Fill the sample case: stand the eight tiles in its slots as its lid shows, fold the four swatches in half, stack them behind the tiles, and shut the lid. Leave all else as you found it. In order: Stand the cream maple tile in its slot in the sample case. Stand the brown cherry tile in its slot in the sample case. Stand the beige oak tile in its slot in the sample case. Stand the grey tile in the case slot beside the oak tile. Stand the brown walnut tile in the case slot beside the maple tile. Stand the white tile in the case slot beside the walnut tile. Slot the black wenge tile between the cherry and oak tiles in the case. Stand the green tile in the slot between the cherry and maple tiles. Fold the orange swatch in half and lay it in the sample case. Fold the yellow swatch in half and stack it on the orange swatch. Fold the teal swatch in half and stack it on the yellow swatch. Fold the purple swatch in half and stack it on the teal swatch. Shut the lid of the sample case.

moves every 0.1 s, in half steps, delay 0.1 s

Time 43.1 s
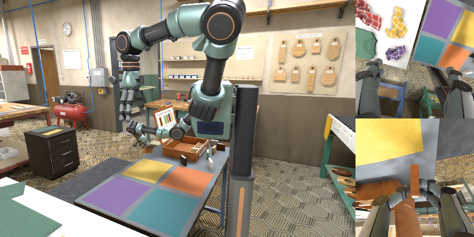C514 R443642599533582547418500558010t500486645i512514647m488514647e502597557 L462537422500600500519500598126t500575645i512426647m488426647e532468384

R503456499e498458499 L504456499e499456504
R504444501e497456501 L504446499e501450509
R502444501m500486494e497454501 L504444501e501450509
R502450501e497454501 L504450501e499452504
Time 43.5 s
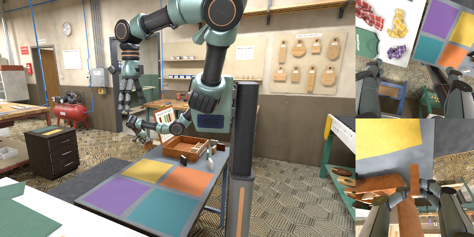C514 R443632599533582547418500558010t500486645i512514647m488514647e502589557 L462527422500600500519500598126t500575645i512426647m488426647e533459385

R502456501e498454499 L502456501e496456501
R502456501e498454499 L502456501e496454501
R502456501e498454499 L502456501e497454501
R502456501e498456499 L504456501e497454501
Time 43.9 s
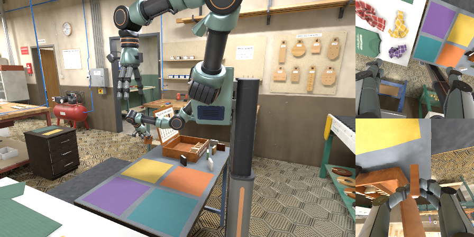C514 R443623599533582547418500558010t500486645i512514647m488513647e502579556 L462518422500600500519500598126t500575645i512426647m488426647e533450385

R504452501e498456499 L504452501e499454504
R504454501e498456499 L504454501e497456501
R504456501e498456499 L504456501e497456501
R502454501e497454501 L504456501e497454501
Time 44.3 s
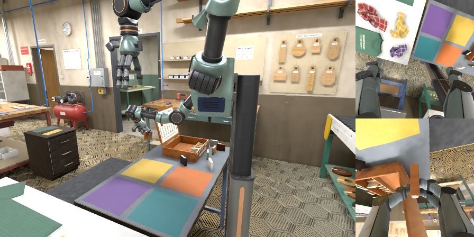C514 R443614599533582547418500558010t500486645i512514647m488513647e502571557 L462508422500600500519500598126t500575645i512426647m488426647e533441385

R502456501e497454501 L503456499e497456501
R502458501e498454499 L503458499e496456499
R502468501e498454499 L504468501e492460493
R503482499e498470499 L504482501e491474495
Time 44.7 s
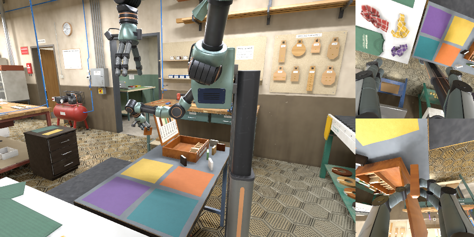C514 R443606599533582547418500558010t500486645i512514647m488513647e502562557 L462501422500600500519500598126t500575645i512426647m488426647e532432385

hold
hold
hold
hold
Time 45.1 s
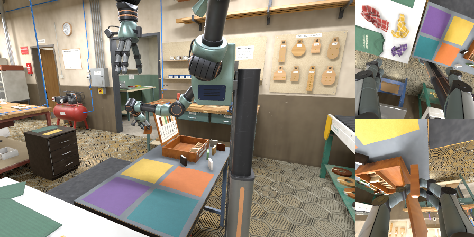C514 R443605598533582547418500558010t500486645i512514647m488513647e502560556 L462500422500600500519500598126t500575645i512426647m488426647e532431384

hold
R526510483497498510500
R551524466495496517500
R568530459491498520500
R569526461491504520500
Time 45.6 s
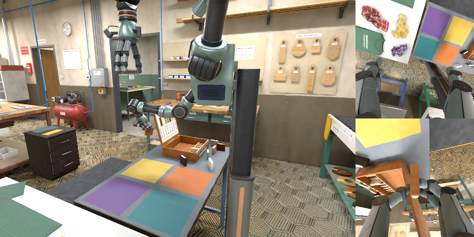C514 R449609594526585545418495556010t500486645i512514647m488513647e514568552 L462500422500600500519500598126t500575645i512426647m488426647e532431384

R570524470492510518500
R572524479490516518500
R576524486488522517500
R576520491487524515500
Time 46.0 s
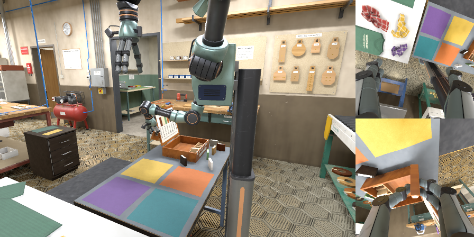C514 R463614588517591538424488563010t500486645i512514647m488513647e532574551 L462500422500600500519500598126t500575645i512426647m488426647e532431384

R578520491487526515500
R580520492487528515500
R580518494488528513500
R578516500488528511500
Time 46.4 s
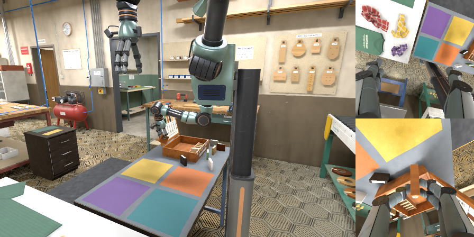C514 R479618586513596526438487578010t500486645i512514647m488513647e551576558 L462500422500600500519500598126t500575645i512426647m488426647e532431384

R571514508491530508500
R566512517492532504500
R563508526494534500500
R561506534495534496500
